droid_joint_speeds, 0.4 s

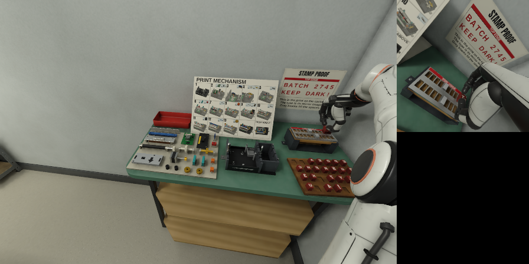R joints 21 27 63 -4 64 -54, 758 -219 111, 0 -15 -99, 99 14 -2, 5, tips 25 48 155, 26 85 157, 9 63 89, -14 60 80, -31 60 72. Torso joints 304. Base. Camera 26 180 535, 77 22 -60, 28 -96 0

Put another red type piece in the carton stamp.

[-0.04, 0.08, -0.03, 0.00, -0.08, 0.07, 1.00, 0.000, 0.000, 0.000, 0.000, 0.000, 0.000, 0.000, 0.000, 0.000, 0.000, 0.000, 0.000, 0.000, 0.000, 0.000, 0.000, 0.000, 0.000, 0.000]
